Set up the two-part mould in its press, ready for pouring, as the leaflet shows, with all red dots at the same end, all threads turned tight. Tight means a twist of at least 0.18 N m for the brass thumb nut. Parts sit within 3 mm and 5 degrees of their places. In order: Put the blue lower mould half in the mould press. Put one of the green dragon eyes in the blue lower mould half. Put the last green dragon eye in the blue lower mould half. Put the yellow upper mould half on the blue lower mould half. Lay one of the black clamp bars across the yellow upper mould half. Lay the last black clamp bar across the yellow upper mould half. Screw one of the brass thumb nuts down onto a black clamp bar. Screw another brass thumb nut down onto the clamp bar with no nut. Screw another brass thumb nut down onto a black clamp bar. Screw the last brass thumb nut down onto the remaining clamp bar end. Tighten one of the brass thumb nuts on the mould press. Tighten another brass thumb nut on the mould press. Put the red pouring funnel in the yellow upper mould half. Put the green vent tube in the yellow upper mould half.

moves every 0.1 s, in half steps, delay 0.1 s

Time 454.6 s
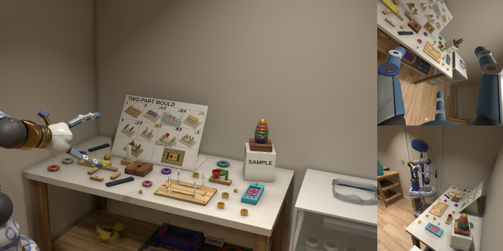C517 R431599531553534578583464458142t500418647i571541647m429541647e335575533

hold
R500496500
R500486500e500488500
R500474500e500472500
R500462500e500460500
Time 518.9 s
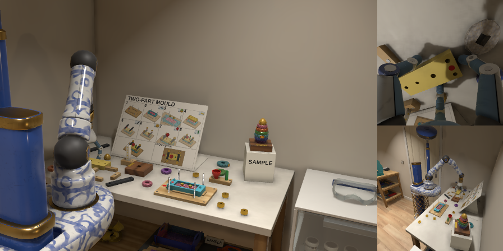C517 R395670669501600499483501599076t500454647i540523647m459524647e411554611

Rt500510500m510494500
Rt500503499i494496499m504498499
Rt500508497i487492496m510494497
Rt500513496i482489494m516490495
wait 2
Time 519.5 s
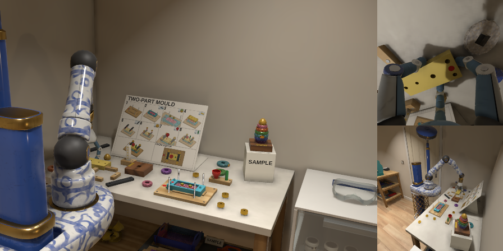C517 R395670669501600499483501599064t500461646i535521646m465520646e411554611

hold
R500498500
R496494501
R494488501
R494480501
R498472500i487492497
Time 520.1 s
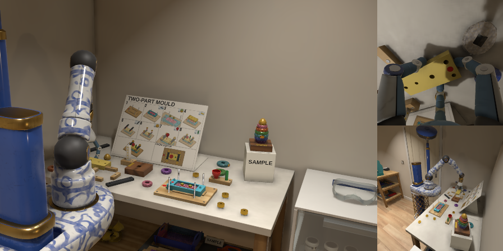C517 R394669669501600499483501599062t500461646i533519645m466521646e410553610

R505464497
R527452483507500502500
R554442468515500503500i489494497m514489495
R578444450529500501500
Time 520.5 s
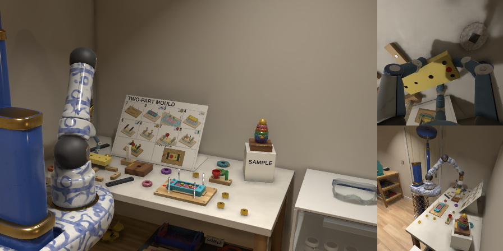C517 R398661667500600503483497599061t500461646i532518645m466521646e413546601

R593454440541500498500
R602464436546500493500
R604470436543502490500m514488495
R606472435534502486500
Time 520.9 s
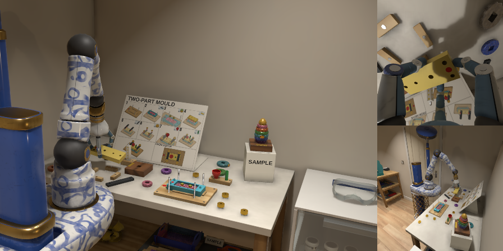C517 R418652656502595532483469593061t500461646i532518645m466520646e417535575

R608472435520504483500
R612470434506506482500
R613470433494506483500
R616468435489504482500i490494498m514487495
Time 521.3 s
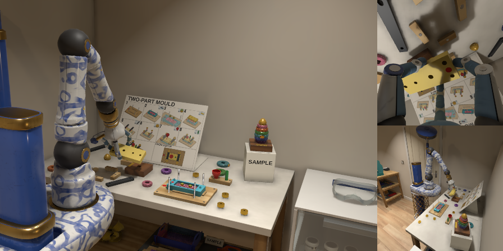C517 R440646642514589544481459589061t500461646i532518645m465520646e415532560

R616468435488504482500
R616468437483506488500
R615470439474506496500
R615470441465504507500
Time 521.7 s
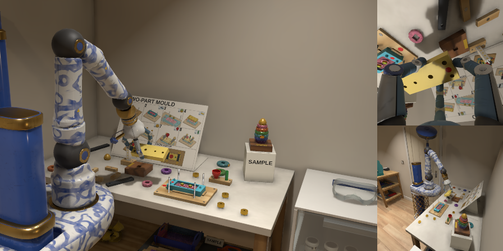C517 R464640628523591535480470593061t500460646i531518646m465519646e415532555

R613474442458504514500
R612484444458502523500
R608502445463502525500
R586544456472502521500m513487495
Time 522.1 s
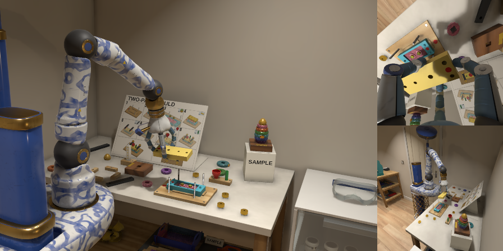C517 R487636616511599509483493598061t500460646i531518646m465519646e427535569

R558580469483500514500
R529592485
R509584496498500500500
R500560500
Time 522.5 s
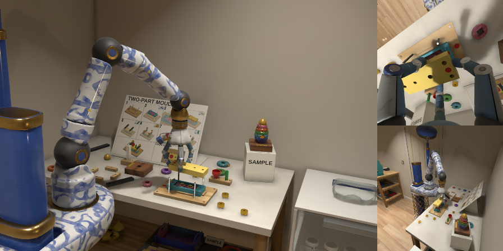C517 R498652610501600499484501599061t500460646i531518646m464519646e441541580

R499538502t500514496i492494498m514487495
R498516500
hold
hold
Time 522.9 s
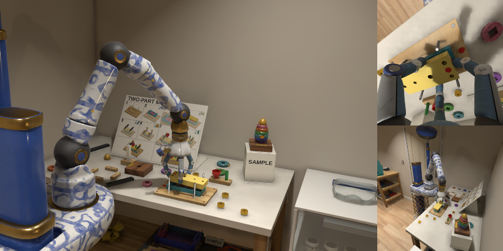C517 R497659610501600499484501599061t500460646i531518646m464519646e443543582

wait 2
Ri493495498m515487494
hold
R499500502500500498500
R497500503499500494500t499513497i494495499m514487495
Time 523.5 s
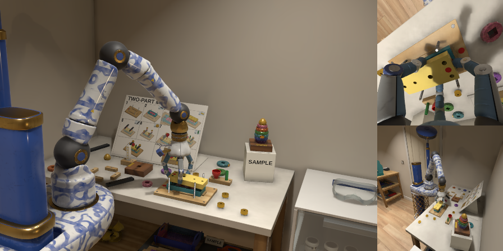C517 R497659610501600499484501599061t500460646i531518646m465519646e443542582

R493498504498500492500
R493498504
R495498503497498497500
hold
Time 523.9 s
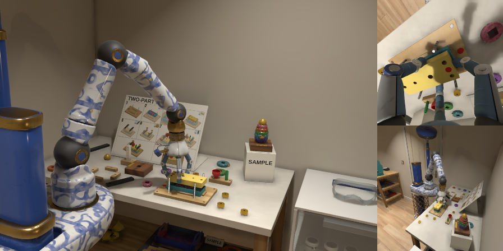C517 R496659610505600498484503599061t500460646i532518646m465519646e440542583

R498498500500500498500
hold
Rt499514496i494495498m515486494
hold
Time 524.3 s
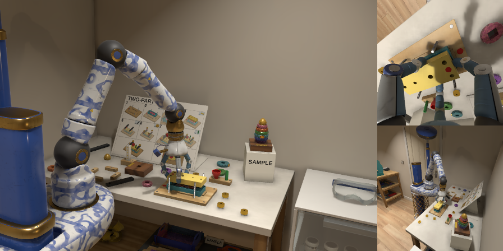C517 R496659611506600497484504599061t500460646i532518646m465519646e440542583

R500500500t499513497
R502502500500502502500t499513497m514487495
R502506500
R502508500
R500510498
R498510499
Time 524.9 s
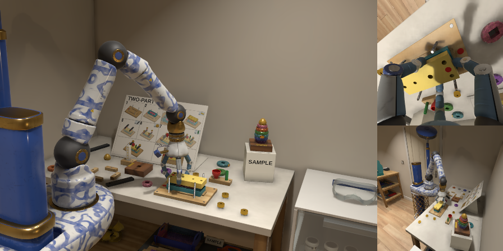C517 R496660611505600497485503599061t500460646i532518646m465519646e441543584

R500510500
R500510502
R500508500i495496499m514486495
hold
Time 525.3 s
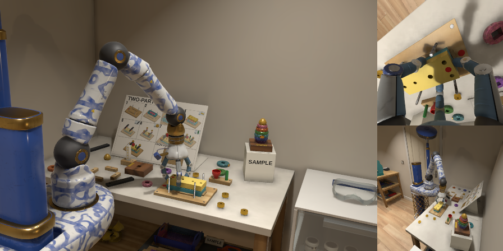C517 R496663611505600497485503599061t500460646i532518646m465519646e442543584

R500498500t499514496m513486495
hold
hold
Rt499513497m514486495
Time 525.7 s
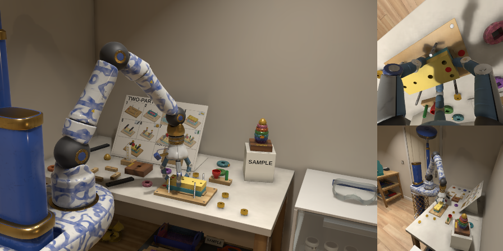C517 R496662611505600497485503599061t500460646i532518646m465519646e442543584

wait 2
R500500500t499512497i496496499m514488495
Rt499503501i503501502m505493500
Rt499485505i516509505m487505505
Rt500467503i532519502m471517503
Rt500464499i533521498m467521499
hold
Rt500488497i511507497m489508497
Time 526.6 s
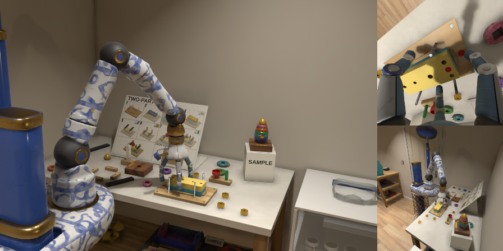C517 R496663611505600497484503599132t500425649i564537649m436536649e442543584

Rm496503498
Rt500496498
Rt500498499
R500496500t500505500i496498500m503499500
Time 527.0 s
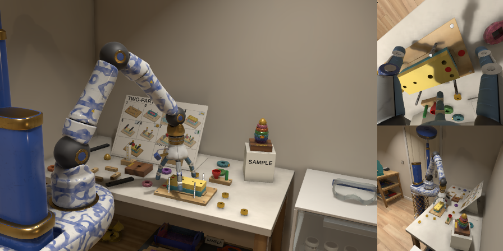C517 R496663611505600497484504599142t500417647i571541647m430540647e442543584

R500484500t500511500i492495500m508496500
R500468500t500513500i490494500m510494500
R498444499502498500500t500510500i491495500m509494500
R488432501505496495500t500507500i491495500m509494500
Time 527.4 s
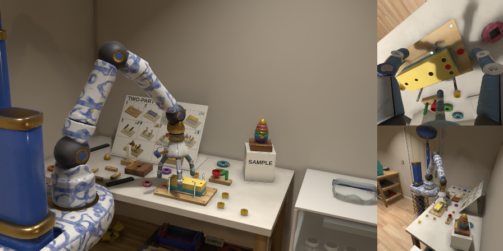C517 R496658611505600497484503599125t500429647i562535647m439535647e439541581

R468438506515492484500t500505500i491495500m510495500
R449460508524488473500t500505500i491495500m510495500
R435482512530486470500t500506500i491495500m510495500
R429500513529484474500t500507500i491495500m510494500
